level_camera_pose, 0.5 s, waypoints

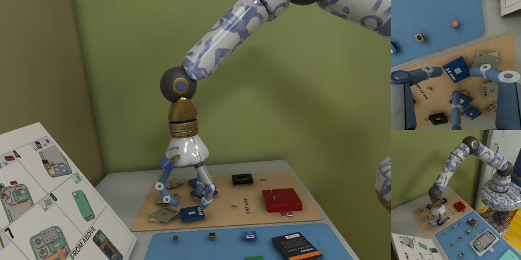R -37 284 580, 0 100 0, -61 1 79, 57, tips 0 -36 138, 32 19 138, -32 19 138. Camera 1126, -2 21 98, 99 11 0
R491571395500600500439501579057t500500500i500500500m500500500

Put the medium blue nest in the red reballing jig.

R491577395500600500439500579058
